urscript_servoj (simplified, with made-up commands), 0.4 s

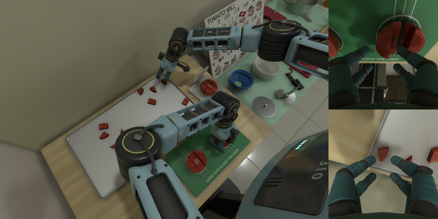R joints 68 18 -88 52 -101 60 97, 612 -115 904, 17 17 -97, -45 89 8, 26, tips 19 -21 131, 19 21 131, -19 21 131, -19 -22 131. L joints 68 -1 -108 92 -89 72 3, 208 -87 905, -41 0 -91, 0 -100 0, 46, tips 18 31 131, 19 -31 131, -19 -28 131, -19 28 131. Torso joints 825. Base. Camera 247 207 1554, 31 -29 -90, -64 -76 2
right: servoj([1.1886, 0.3179, -1.5381, 0.9021, -1.7602, 1.0427, 1.6999])
right: rq_move(196)
right: set_thumb([0.019, -0.021, 0.131])
right: set_index([0.019, 0.021, 0.131])
right: set_middle([-0.019, 0.021, 0.131])
right: set_ring([-0.019, -0.022, 0.131])
left: servoj([1.1788, -0.0237, -1.8902, 1.5989, -1.5556, 1.2505, 0.0460])
left: rq_move(149)
left: set_thumb([0.018, 0.031, 0.131])
left: set_index([0.019, -0.031, 0.131])
left: set_middle([-0.019, -0.028, 0.131])
left: set_ring([-0.019, 0.028, 0.131])
set_torso([0.825])
set_base([0.000, 0.000, 0.0000])

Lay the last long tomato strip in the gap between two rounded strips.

right: servoj([1.1888, 0.3161, -1.5383, 0.9001, -1.7602, 1.0430, 1.6997])
right: set_middle([-0.019, 0.022, 0.131])
left: servoj([1.2781, 0.1220, -1.8602, 1.7625, -1.5560, 1.2871, -0.1292])
left: rq_move(139)
left: set_thumb([0.018, 0.033, 0.131])
left: set_index([0.019, -0.033, 0.131])
left: set_middle([-0.019, -0.033, 0.131])
left: set_ring([-0.019, 0.032, 0.131])
set_base([0.000, 0.000, -0.0001])
